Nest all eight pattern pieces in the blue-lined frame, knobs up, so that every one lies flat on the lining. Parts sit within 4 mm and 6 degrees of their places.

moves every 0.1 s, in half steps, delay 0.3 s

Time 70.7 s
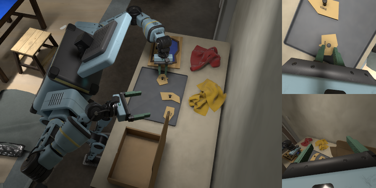C555 R492742406594520528530495405110e384756343 L517834518497594467400499506027e476782601

L499540488
L502530490500500500497
L500518494
L500506498500500500497
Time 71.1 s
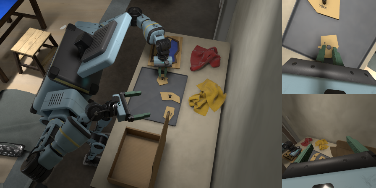C555 R492742406594520528530495405110e384756343 L517839516498594467400500506023e477784600

hold
L500500500500500500497
hold
L500494500
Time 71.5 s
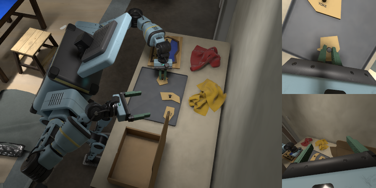C555 R492742406594520528530495405110e384756343 L517842515498594467400500506017e477786599

L498472500e500482500
L500448502500494500500e500470500
L505434512500474500500
L505436524500454502500
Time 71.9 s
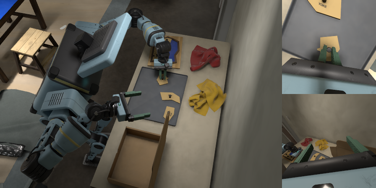C555 R492742406594520528530495405110e384756343 L517841515498594467400500506015e477786599

L508450538500440500500
L510470544500434500500
L512486547500432500500
L512494551500432500500
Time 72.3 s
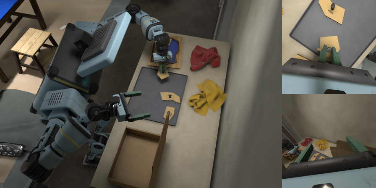C555 R492742406594520529530495405110e384756343 L518828519506595468402500481015e475779602

L510500554500432502500
L508502554500432502500e477492521
L508502554500432500500e481488515
L508500554500432500500e481494517
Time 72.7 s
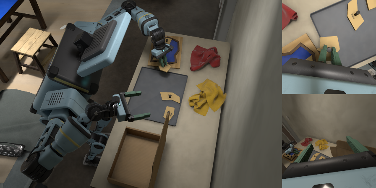C555 R492742406594520529530495405110e384756343 L521825530521594475424500435015e469777608

L508500554500432500500
L508500554502432500500
L508498554502432500500
L506500554500432500500
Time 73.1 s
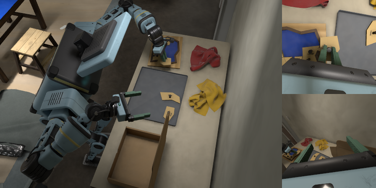C555 R492743406594521529530495405110e384756343 L523825541530595488465499406015e464776613

L504502554500432500500
L504504554500432502500
L504504554500432500500e500496500
L502506554500432500500e500494500
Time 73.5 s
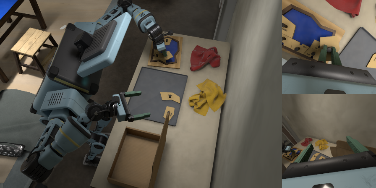C555 R492742406594520528530495405110e384756343 L525825553533594505516500401015e462776614

L500508552500432500500
L500510552500432502500
L502514550502436500500
L502518548502444500500
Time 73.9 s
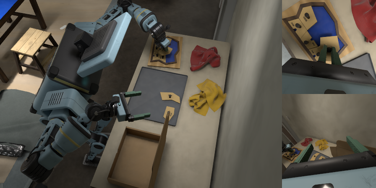C555 R492742406594521529530495405110e384756343 L525826565526595520563499422015e462776614

L502522546500460500500
L502524540500476500500
L501516524
L502506508500498500500
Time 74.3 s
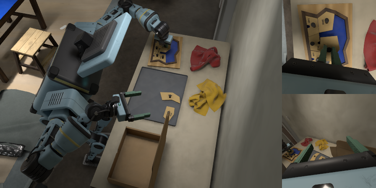C555 R492742406594520528530495405110e384756343 L526830576514594530591500458015e463777614

hold
hold
L500514500
L502526500
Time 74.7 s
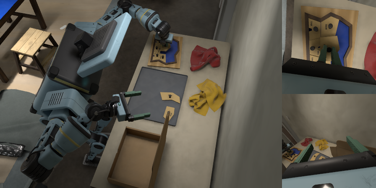C555 R492742406594520528530495405110e384756343 L526833580512595530593500464015e461779615

L502530500
L502524500
L500518500500498500500
L500512500
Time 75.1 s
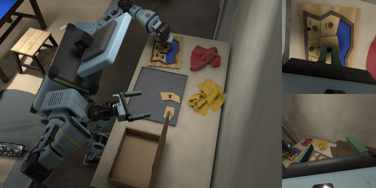C555 R492742406594520528530495405110e384756343 L527836580512595530593500464015e462780615

L498506500
L496504500500502500500
L496502502
hold
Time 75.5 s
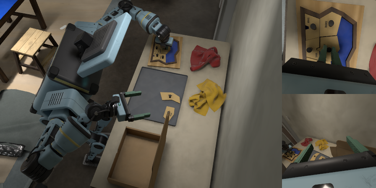C555 R492742406594520528530495405110e384756343 L527840580512595530594500465015e462781614

hold
hold
L500500500500500500512
hold
hold
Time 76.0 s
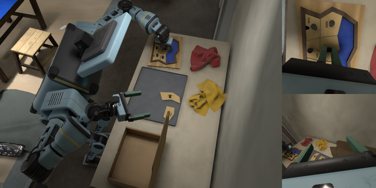C555 R492742406594520528530495405110e384756343 L526840581512595530593500464015e461781615

hold
L500486498
L500464498e500482500
L499448482500508500500
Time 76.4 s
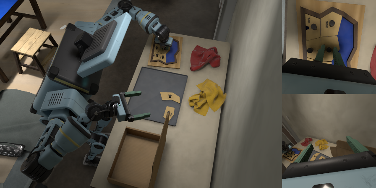C555 R492742406594520528530495405110e384756343 L526840581512595530593500464027e461781615

L500442454500522500500
L503456428500538500500
L504478416500554500500
L504496414500562500500
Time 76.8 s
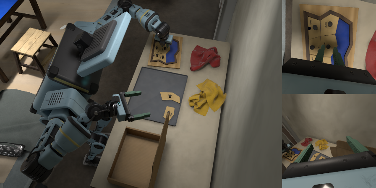C555 R492742406594520528530495405110e384755343 L526832578513595530592500460027e462778615

L502502414500564500500e525494477
L502500412500564498500e523492479
L502500412500562498500
L502500412500562500500
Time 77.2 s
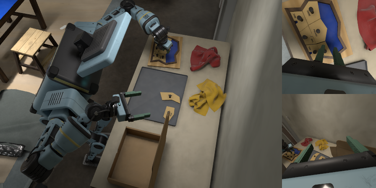C555 R492742406594520528530495405110e384756343 L526828560524594522568500427027e467777610

L502500412500564500500
L502500414500564500500
L500500414500564500500e525498471
L500500412498564500500e525496469
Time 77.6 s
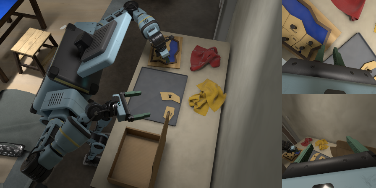C555 R492742406594520528530495405110e384756343 L527828540532594509526500404027e472776605

L498500412498562498500e525498467
L498502412500562498500
L498500412500564500500
L496502412500564500500
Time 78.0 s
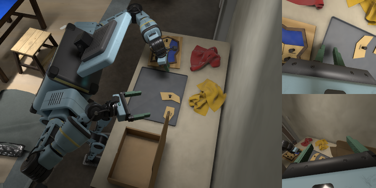C555 R492742406594520528530495405110e384755343 L527827521533594492478500402027e478776598

L496502412498564500500
L498508414498560500500e526504449
L498516414498552500500
L501522426500538498500
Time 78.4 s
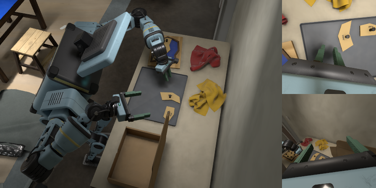C555 R492742406594520528530495405110e384755343 L526828502526594478435500424027e485777588

L504528448500520498500
L505524472500508500500
L502512490
hold
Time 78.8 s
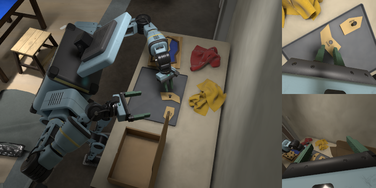C555 R492742406594520528530495405110e384755343 L525832485517594470413500450027e490779575

hold
hold
L504518496500500500497
L508536490500500500496
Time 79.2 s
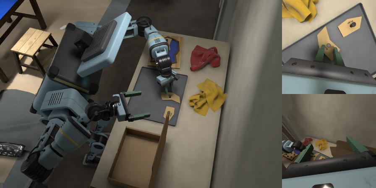C555 R492742406594520528530495405110e384756343 L526834482516594470412499452027e491781572

L508538490500500500497
L506530492
L504516496500500498497
hold
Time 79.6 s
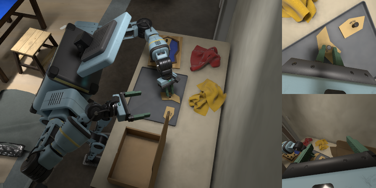C555 R492742406594520528530495405110e384756343 L527839481516594470412499452021e492783571

L500500500500500500497
L500500500
L500500500500500500497
hold
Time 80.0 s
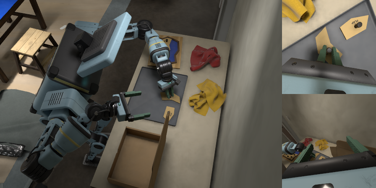C555 R492742406594520528530495405110e384756343 L527842480516594470412500452015e492785569

hold
L500496500
L500474500
L500446502500498500500
L501420518500488500500
L504408538500476500500e491450530
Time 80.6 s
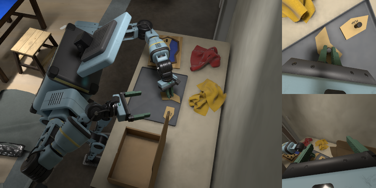C555 R492742406594520528530495405110e384756343 L527841480516594470412500452015e492785569

L507406562498460500500e484444545
L510414582498446500500
L512428598500440500500
L513442610500438502500
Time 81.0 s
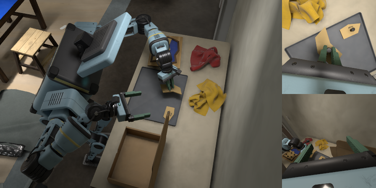C555 R492742406594520529530495405110e384756343 L528824486521594472419500441015e491777573

L513458616500438502500
L514470622500438500500
L514484624500438500500e459490560
L512496626500438500500e458496556
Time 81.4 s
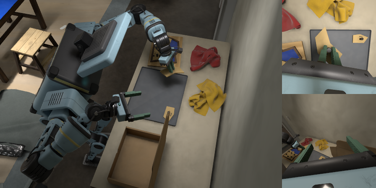C555 R492742406594520529530495405110e384756343 L531809508531594483454499411015e485768586

L510512624502438502500e460502550
L510530622502438502500
L509550614500438500500
L509566602500444500500
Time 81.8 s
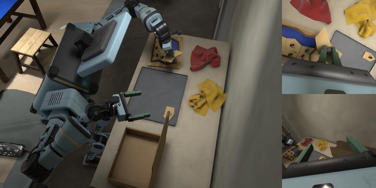C555 R492742406594520529530495405110e384756343 L534806535535594499500499400015e476767600

L506580578502460502500
L504582552502476502500
L503572526500488500500
L500556510
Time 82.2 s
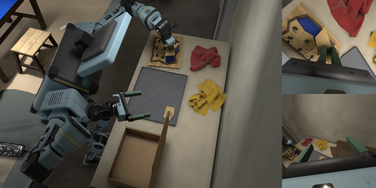C555 R492742406594520529530495405110e384756343 L536818559532594514542499409015e468771609

L500530500
hold
hold
hold
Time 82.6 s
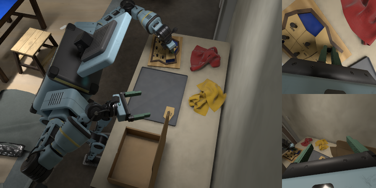C555 R492742406594520528530495405110e384756343 L536832564530594516549500413015e466777611

L500500500
L500502500
L500514502e502496498
L500524502
L500526502
L500526502
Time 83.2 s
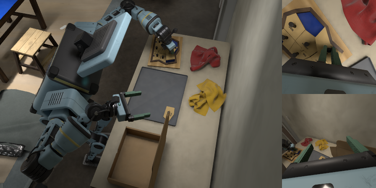C555 R492742406594520528530495405110e384756343 L536833564530594516549499413015e466778611

L500518500
L500512498
L500506498
L500504498
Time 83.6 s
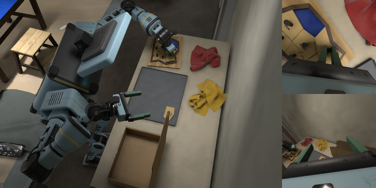C555 R492742406594520528530495405110e384756343 L536838564530594516549499413015e466779611

hold
hold
L500500500500500500512
hold
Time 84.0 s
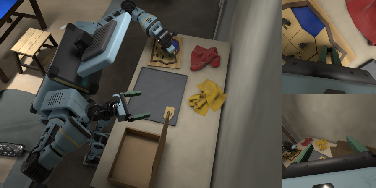C555 R492742406594520529530495405110e384756343 L536840564530594516549499413015e467780611

hold
hold
L500496500
L500474500
